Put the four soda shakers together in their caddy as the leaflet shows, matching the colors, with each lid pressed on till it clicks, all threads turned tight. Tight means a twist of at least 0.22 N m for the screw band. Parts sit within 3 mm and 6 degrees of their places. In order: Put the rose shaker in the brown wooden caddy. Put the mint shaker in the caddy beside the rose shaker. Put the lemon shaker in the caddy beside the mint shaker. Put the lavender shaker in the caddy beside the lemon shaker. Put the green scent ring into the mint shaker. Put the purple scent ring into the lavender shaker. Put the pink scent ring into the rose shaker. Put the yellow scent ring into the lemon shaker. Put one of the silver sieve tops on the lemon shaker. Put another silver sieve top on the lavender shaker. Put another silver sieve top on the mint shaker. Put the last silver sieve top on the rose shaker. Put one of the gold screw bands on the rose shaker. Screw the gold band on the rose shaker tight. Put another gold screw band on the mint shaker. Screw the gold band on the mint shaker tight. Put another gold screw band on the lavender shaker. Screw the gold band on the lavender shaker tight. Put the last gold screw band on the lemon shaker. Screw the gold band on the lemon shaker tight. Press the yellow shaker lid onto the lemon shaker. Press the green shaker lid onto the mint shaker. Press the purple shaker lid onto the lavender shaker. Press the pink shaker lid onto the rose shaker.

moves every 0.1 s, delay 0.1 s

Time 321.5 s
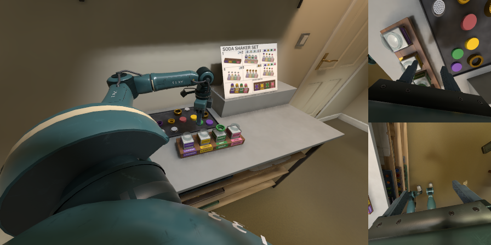C540 R632559256500600500559500419110e612515184 L515599373501600501535499594058e443544350 E554540

L442520524
L442521524
L443521524500499500500
L443521524
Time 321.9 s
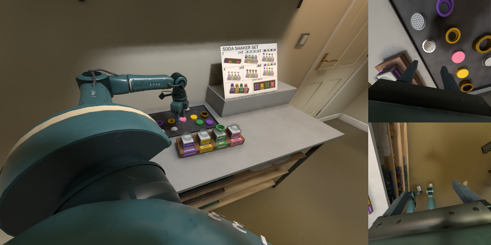C540 R632559256500600500559500419110e613515184 L489608384500600500535500594058e428540343 E554540

L443520523
L446519522
L458515518
L471511512501500501500
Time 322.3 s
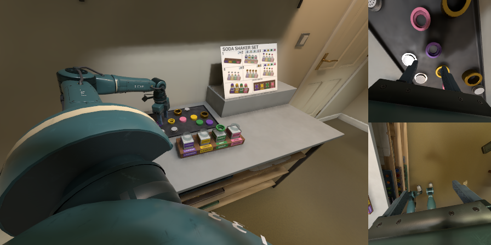C540 R632559256500600500559500419110e613515184 L467616394500600500535500594058e423536338 E554540

L485506506
hold
hold
hold
L501506500
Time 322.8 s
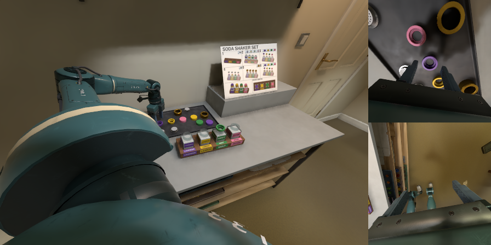C540 R632559256500600500559500419110e612515184 L463617395500600501535500594058e422536338 E554540

L501513500499500500500
L500514500
L500512500
L500506500
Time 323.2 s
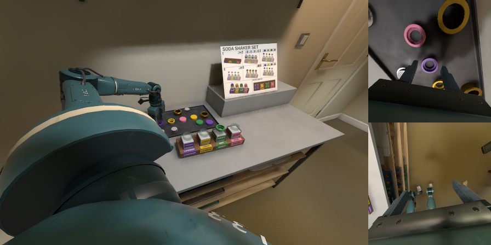C540 R632559256500600500559500419110e612515184 L463622395499600500535501594058e424538339 E554540

hold
hold
L501500500500500499472
hold
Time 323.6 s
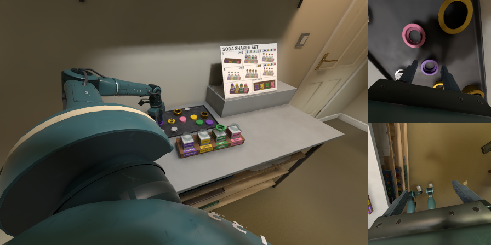C540 R632559256500600500559500419110e612515184 L463623395500600500535500594058e424538340 E554540

hold
hold
hold
hold
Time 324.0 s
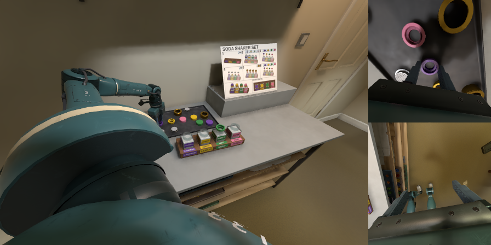C540 R632559256500600500559500419110e612515184 L463623395500600500535500594042e424538339 E554540

L500499500500500501490
L502491497
L506482493
L514474484e489497492
L522472475500500501500
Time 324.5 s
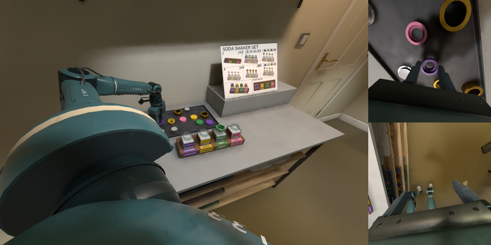C540 R632559256500600500559500419110e612515184 L465618393499600500535500594042e421536337 E554540

L527473469501500503500
L529476466501500505500
L530477465501499505500
L530478465501499505500
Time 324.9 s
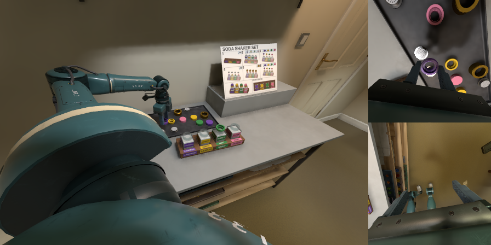C540 R632559256500600500559500419110e612515184 L477606379494600502535500594042e420536336 E554540

L530480464501500505500
L531483464501500505500
L532486464501500505500
L531490465501500506500
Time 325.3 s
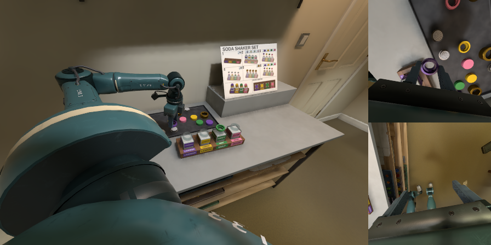C540 R632559256500600500559500419110e613515184 L491598363487599505534499594042e427539342 E554540

L525495470502499506500
L518498478502499505500
L510499488
L503500497
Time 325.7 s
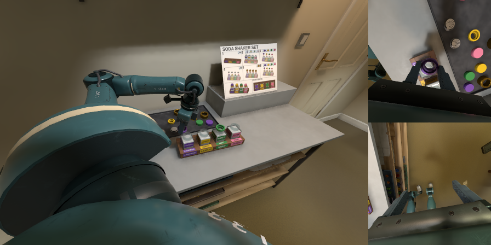C540 R632559256500600500559500419110e612515184 L501595351479598508533499594042e437543348 E554540

hold
hold
hold
hold
L507505498
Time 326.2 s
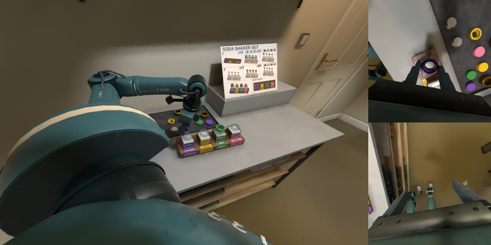C540 R632559256500600500559500419110e612515184 L501595351479598508533499594042e437543348 E554540

L513510496499500501500
L511510497
L505507499
L504503498e503498502
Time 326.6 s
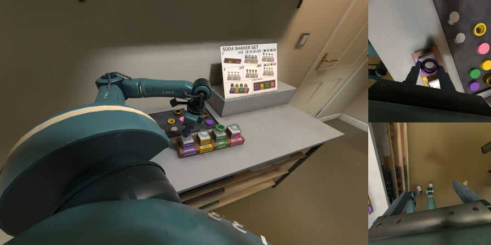C540 R632560256500600500559500419110e612515184 L505599350478597507533501594042e442545350 E554540

L505500498
L504500499500500499500
L502501500499500497500
L500503500497500491500
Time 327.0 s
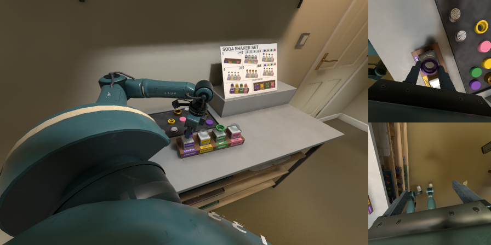C540 R632560256500600500559500419110e612515184 L506600349479598507533500594042e442544350 E554540

L498504500496500487500
L497504501496500487500
L498504501496500489500
L499502501498500493500
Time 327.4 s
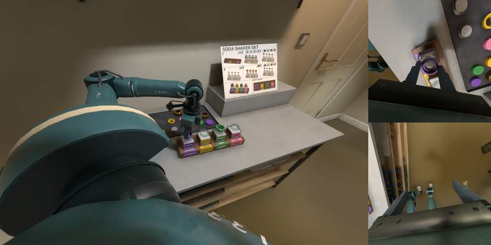C540 R632560256500600500559500419110e613515184 L505601350497600501533500594042e432541345 E554540

hold
hold
hold
hold
L500500500500500501513
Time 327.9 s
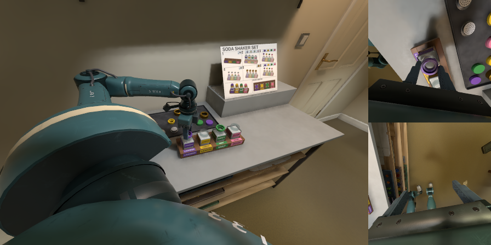C540 R632560256500600500559500419110e612515184 L505601350501600500533500594042e430540344 E554540

hold
hold
hold
hold
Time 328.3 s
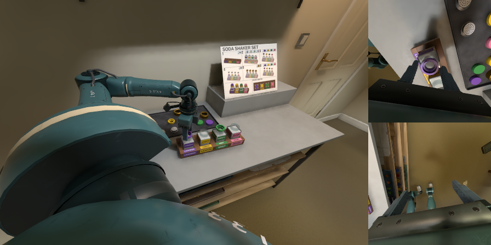C540 R632560256500600500559500419110e612515184 L505601350500600500533500594055e431540344 E554540

hold
hold
hold
L499501500
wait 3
L498490501
L493482504500500500503
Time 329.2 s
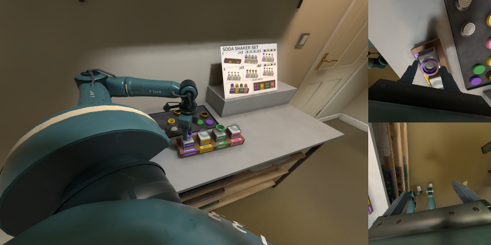C540 R632560256500600500559500419110e612515184 L505601350500600500533500594055e430540344 E554540

L480484513
L467492522500499499500
L460502527499498499500
L458510528500498500500
